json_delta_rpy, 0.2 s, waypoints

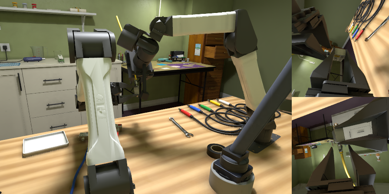R 416 2 185, 80 -26 -54, 29 96 -1, 39. L 398 20 155, -6 -100 -1, -21 3 -98, 27. Camera -194 421 363, 76 -58 -31, -60 -80 2

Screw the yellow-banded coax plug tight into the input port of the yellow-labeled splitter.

{"right": {"position": {"x": -0.3, "y": -11.0, "z": 1.4}, "rotation": {"roll": 1.5, "pitch": 2.4, "yaw": 9.5}}, "left": {"position": {"x": -0.2, "y": 0.0, "z": -0.1}, "rotation": {"roll": 0.1, "pitch": 0.2, "yaw": 0.0}, "grip": 0.24}}
